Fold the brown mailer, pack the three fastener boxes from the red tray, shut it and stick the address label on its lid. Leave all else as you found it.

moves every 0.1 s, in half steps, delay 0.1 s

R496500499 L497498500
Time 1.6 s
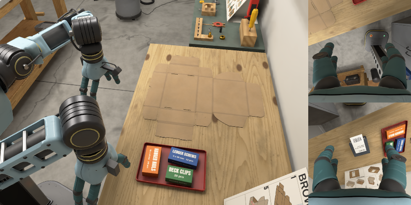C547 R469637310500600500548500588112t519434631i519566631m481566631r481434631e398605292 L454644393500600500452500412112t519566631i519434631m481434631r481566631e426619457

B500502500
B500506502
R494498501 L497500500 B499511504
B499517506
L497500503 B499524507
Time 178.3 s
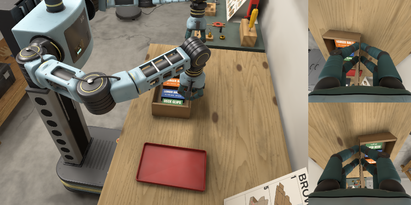C547 R529663408504598521405498530000t519493631i519507631m481506631r481493630e457622368 L541663483498598479600502500000t519507630i519494631m481493631r481507631e487633543

R473498514508576512500 L469500493496424515500
R473498517510576513500 L471500492495424516500
R476498519513578513500 L472500487493424515500
R478500521514578511500 L473500486490422515500
R481500523515578510500 L474500484487422513500
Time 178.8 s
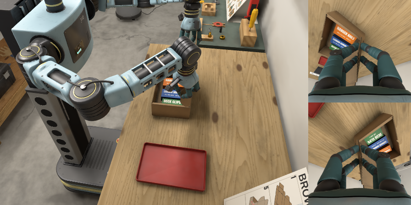C547 R525663411509597524434488574000t519493630i519507631m481507631r481493630e453623363 L536663482501597475585512551000t519507630i519494631m481493631r481507631e485636547

R483500525515576507500 L477500481486424511500
R487500525516576505500 L480500481486424511500
R488500527517576504500e483496483 L482500478485424509500
R491500526519576502500e486496486 L483500476484424507500
R491500526518574500500 L485500477483426505500
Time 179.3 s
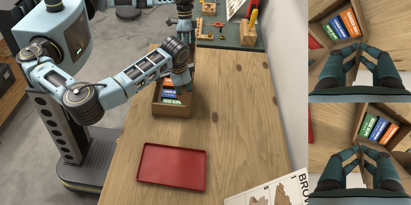C547 R522664416519595526482477596000t519494630i519507631m481507631r481493630e450623359 L532663478510595469546523586000t519507630i519494631m481493631r481506631e483639551

R484506523518558491500 L478506482480442496500
R473512517515538481500m500477486r500519489 L469512490480462486500t500488494i500522487r500479488
R461520512512518473500 L462520500479482478500
R457524509510504469500 L458524504482496472500
R455530507508498468500 L457530506483502470500
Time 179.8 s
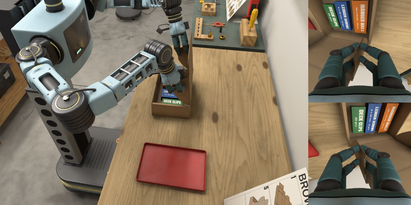C547 R519665420537589527510467594000t519494630i519507631m481507631r481494630e444624354 L527665476527589463519533592000t518507630i519494631m481492631r481505630e479643557

R455534507507494467500t500513494i500478487r500517491 L457534506486506470500r500481490
R457540506507494467500 L458540507484506472500
R458542507505492468500 L459542506484508472500
R461546507505492468500r500515492 L462546505484508472500i500523486r500482491
R464548507505492468500 L465548505486508470500
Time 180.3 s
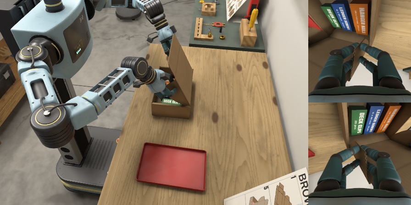C547 R511671421557576532498463593000t518493631i519508631m481508631r481496628e431629346 L520671477545576453529537588000t518507630i519493631m481491631r481504629e467647570

R467550506504492470500i500477486r500514494 L468550505487510471500i500524485r500484492
R471550507504490473500 L470550502487510474500r500485493
R478538505502492481500r500512496 L477538499491508482500m500524487r500486494
R486526504502494491500
hold
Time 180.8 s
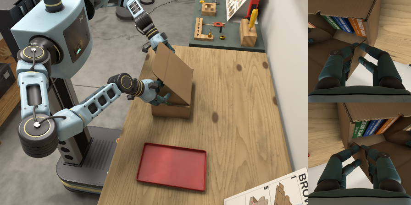C547 R506679422571561536486462592000t518493631i519508631m481509632r481496628e421635342 L515679478557561445540538583000t518507630i519493631m481490631r481503628e455648579

L495508496500504503500r500487495
hold
Rt501514493r500511497
hold
Rt500507497i500488494m500486494r500505499 Lt501488495i500525484m500524486r500488496
Rt499500500i500501500m500501500r500500499
Rt500498500i500502500m500502500r500498500
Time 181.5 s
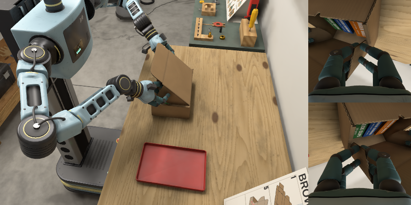C547 R506680422571560536485462591000t518493631i519508632m481509632r481496628e420636342 L515680478558559444541538583000t518507630i519493631m481490631r481503628e454648579

Rt500496500i500504500m500504500r500496500
Rt501491500i500508499m500508499r500491501
Rt501491500i500507499m500507499r500489502
Rt501493499i500504499m500504499r500488502 Li500525483m500525486r500489496
Rt500496500i500501500m500501500r500494502
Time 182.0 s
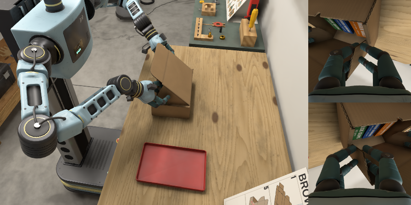C547 R506680422570561537485462591016t519484631i519516631m481516631r481486629e421636342 L515680478557560444541538583000t518508631i519493631m481490631r481503628e454648579

R488488490502500507500t500490499i500508500m500508500r500492501
R466468475502500520500t500493500r500495501
R449450461499490520500t500497500i500506500m500506500 Li500526483r500490497
R445442457492472509500
R454444458485450487500
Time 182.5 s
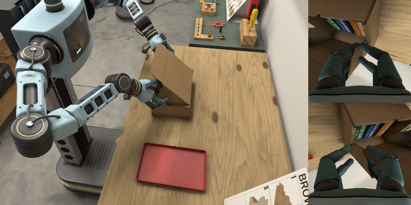C547 R502677419565566538487460591033t519474631i519523631m481523631r481476631e417633341 L515680478557560444542538583000t518508631i519493631m481490631r481504628e454648579

R468446461477432465500
R478450467472422449500
R485454475469418436500
R487456484467420429500
R489458494468424425500
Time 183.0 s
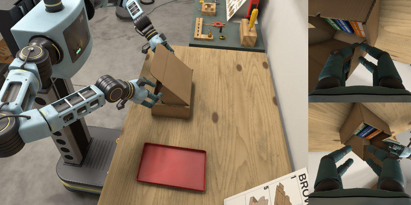C547 R495666413558560555443482580033t519475631i519524631m481525631r481476631e401628338 L515680477557560444542538583000t518508631i519493631m481490631r481504629e454648579

R491460505468430419500
R493462515469434418500 Li500526482m500526485
R492464522470436413500
R493466528470436413500
R499474536474444422500t500504500i500495500m500495500r500505500
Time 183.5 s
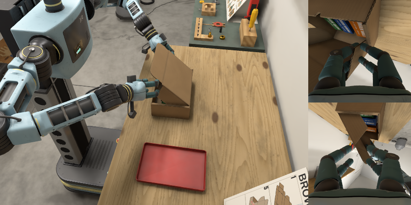C547 R493658414554543572417537541033t519475631i519524631m481524631r481476631e396627338 L515680477557560444542538583000t518508631i519493631m481490631r481504629e454648579

R509484546481458438500
R519500556487472459500t500504500i500495500m500495500r500505500
R529512562t500501500i500498499r500503499
R528516554498494490500t500505499i500492498m500492498r500509498
R518512535t500504500i500495500m500495500r500505500
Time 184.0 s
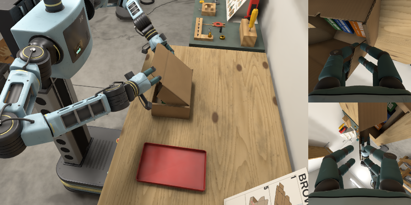C547 R495655424547533582431572511023t519480631i519519631m481519631r481481631e405630339 L515680477557560444542538583000t518508631i519493631m481490631r481504629e454648579

Rm500496501
Rt500503501i500497501m500497501r500503501
Rt500504500i500496500m500496500r500504500
Rt500504500i500496500m500494500r500505500
Rt500505500i500495500m500495500r500505500
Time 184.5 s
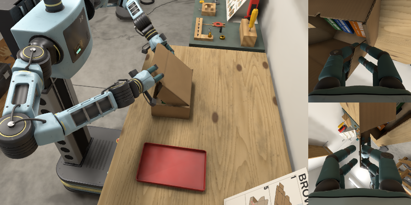C547 R498657428547532582432573510011t519485631i519513631m481513631r481488631e409631339 L515680477557560444542538583000t518508631i519493631m481490631r481504629e454648579

Rt500504500i500496500m500495500r500505500
Rt500504500i500495500m500500499r500505500 Lm499526484
Rt500505500i500501500r500501500
Ri500501500r500500499 Lt500493497i500514492m500514493r500495498
Rt500501499i500496498m500497499r500504498 Lt500499500i500499500m500500501r500499500
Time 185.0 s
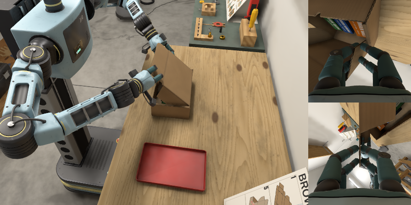C547 R498657428547532582432573510001t519492631i519509632m481510631r481492632e409631339 L515680477557560444542538583000t518508631i519493631m481490631r481504629e454648579

Rt500505497i500486494m500488495r500512495 Lt500502500i500498500m500498500r500502500
Rt500510494i500478489m500480490r500520490 Lt500505500i500497500m500496500r500504501
Rt500512493i500476487m500478488r500522488 Lt500509500i500492499m500493499r500509501
Ri500478488m500479489 Lt500509500m500495499r500511501
Rt500512494 Lt501507500r500512501
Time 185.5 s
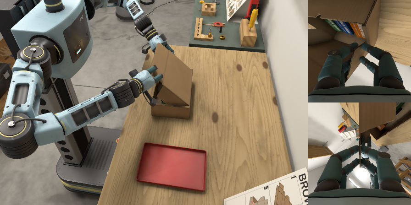C547 R498657428547532582432573510000t519494630i519507631m481508630r481494631e410631339 L514680477556561443542539582009t518513631i519488632m481486632r481508629e455648579

Lt500501500i500498500r500506501
L490488512502500507500t500510500i500488500m500489500r500513501
L475468531505500519500t500521500i500477500m500477500r500522501
L470452550500508528500t500510500i500488500m500489500r500511501
L479444560492522529500t500514500i500484500m500484500r500516500
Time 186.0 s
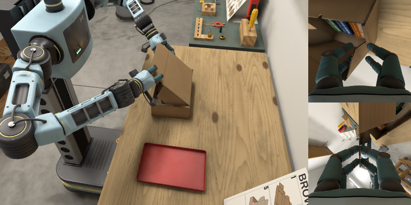C547 R498657428547532582432573510000t519494630i519507631m481508630r481494631e410631339 L513679479554563444540539583039t518528631i519474632m481473631r481527631e454646580

L503442562480536525500t500521500i500478500m500478500r500522500
L534442556466548516500t500523500i500476499m500475499r500524499
R496502499498500490500 L560450541456554510500i500483499m500481498r500517499
R492508501494500472500 L579462518451556504500m500490499
R489514501493500455500 L585482494452552502500m500496500
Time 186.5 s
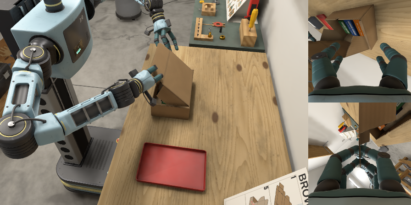C547 R498657428548532582433574510000t519494630i519507631m481508630r481494631e409631339 L514669490527562426550556566095t518556631i519445631m481445631r481554631e447634586

R486520501491500444500 L582500472458546501500m500500501
R486522501491500441500r500523486 L578514461463540501500m500501500
R489524501490500440500 L576522454467538502500
R492524501490500440500e481552508 L575526450470536502500m500501500
R494524501489500437500 L573528446472534503500
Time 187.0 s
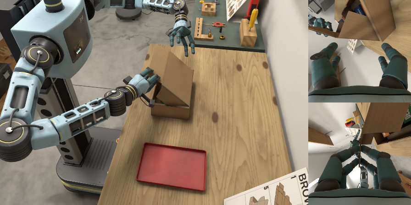C547 R496660429556518581462592506000t519495629i519508631m481506630r481493631e404636339 L530668486498538407565571527099t518558631i519442631m481442631r481558631e463651572

R497526500489500437500t500510495m500482490 L558530444477528502500
R498524499489502437500 L537530442484520500500
R498524499491502438500 L513532446492512501500
R500524500491502438500 L499532450
R503524500491502438500 L490530456
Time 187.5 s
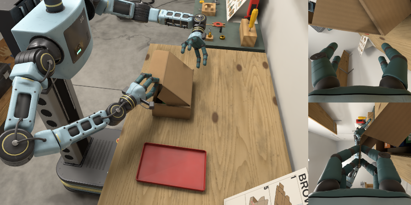C547 R495664429559498581503600499000t519495629i519508631m481506630r481493631e400650342 L541673475479522405567574503099t518558631i519442631m481442631r481558631e479656547

R506524499489502437500 L486530460
R508524499489502437500 L481528469
R510522498490502440500 L478524482502498501500
R508518499492502450500t500505498i500488495m500491496r500513494 L479516494
R506512499t500501500i500501500m500499500r500499500 L487510500
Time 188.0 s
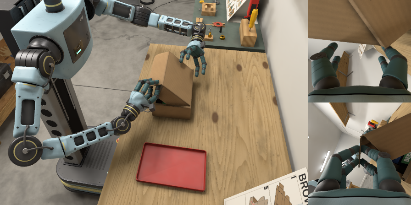C547 R496669428555479581545589494000t519494630i519508631m481506630r481493631e398666351 L539679467478522405567574502099t518558631i519442631m481442631r481558631e478659544

R502506501495500483500t500498500i500502500m500502500r500498500
Rt500496500i500503500m500505500r500497500
Rt500491500i500507499m500510500r500494499
Rt500490500i500509499r500495498
R502500501500500500500t500493501i500510500m500506501
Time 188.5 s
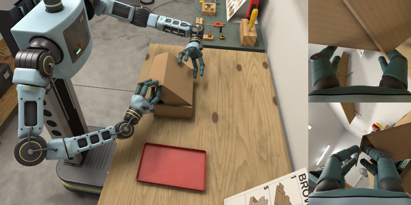C547 R496670428551473581557582491005t519490630i519510631m481510630r481484633e399670354 L537681467479523405567575503100t518558631i519442631m481442631r481558631e477660545

Ri500510501m500504501r500500498
R490500487501500508500t500491501i500518501m500510501r500493498
R472500464504500524500i500519500r500493498
R455500451507498539500i500518500r500494498
R447494454510494554500i500511500r500498499 Lt501500500
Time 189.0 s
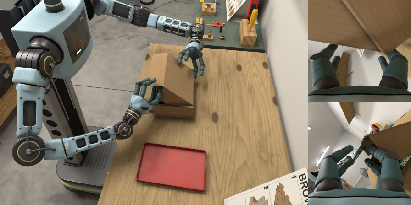C547 R495670426553475581553584491032t519477631i519524630m481522631r481473630e397668353 L537681467479523405567575503100t518558631i519442631m481442631r481558631e477660545

R443490474513486570500i500498501m500502500
R443484500516478591500i500493501r500502502
R444482519519474606500i500492501r500503502 Lt500499500
R443480528522474616500i500495500
R448480535518478618500
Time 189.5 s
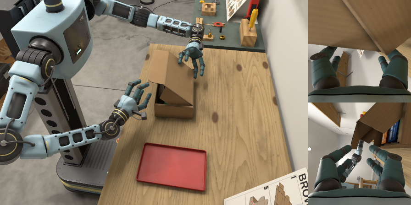C547 R485669422552496585504600502037t519474631i519528631m481525631r481473631e393645341 L537681467478523405566575503100t519558631i519442631m481442631r481558631e477660545

R456482544513486614500r500501500
R464484553505494608500 Lt499500500
R476488561497504596500
R488488565490512585500
R497490570485516578500 Lt500499501
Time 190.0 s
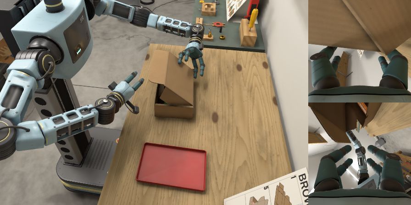C547 R476667431536524590433574507035t519474631i519526631m481526631r481474631e396634339 L537681467479523405566575503100t518558631i519442631m481442631r481558631e477660545

R502490579481520580500
R508490589474522585500
R512488603466524583500
R519486619451524573500 Lt501499500
R523484633439522559500
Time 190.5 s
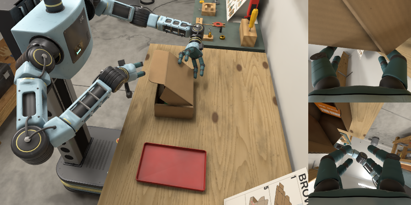C547 R476666448522554582404526509035t519474631i519526631m481526631r481474631e417649344 L537681467479523405566575503100t518558631i519442631m481442631r481558631e477660545

R526482642428516544500
R520482627432510530500
R509486584453506516500
hold
R495496509
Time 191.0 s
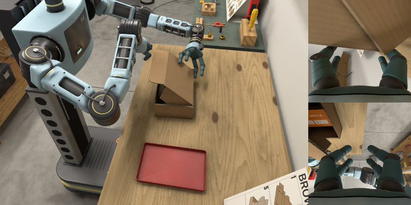C547 R481664473507587549401500514035t519474631i519526631m481526631r481474631e459644376 L538681467479522405566575503100t519557631i519442631m481442631r481558631e477660545

hold
hold
R510506498500500497500
R518512497499500492500 L496498499
R519526495497500485500
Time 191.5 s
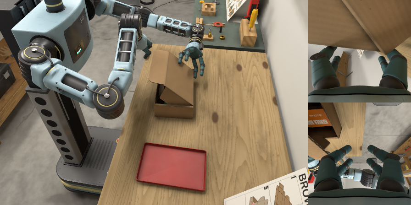C547 R481664474507588546401500515035t519474631i519526631m481526631r481474631e461642379 L538681467479522405566575503100t519558631i519442631m481442631r481558631e477660545

R512536494498500477500
R505544497496500473500
R505550497496500471500
R511550496496500471500 Lt500499500
R517550495495500468500t499498500
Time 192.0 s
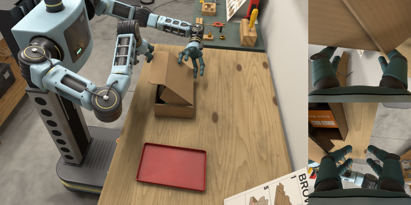C547 R484671473520587544402515515034t519476631i519526631m481526631r481474631e459644377 L537681467479522405566575503100t519559631i519442631m481442631r481558631e477660545

R519548495495500465500e490508487
R522546495495500465500t499496500e490510490
R525542495495498465500
R531538494495498465500t500495501 Li500499500
R535536492495498465500 Lt499499500
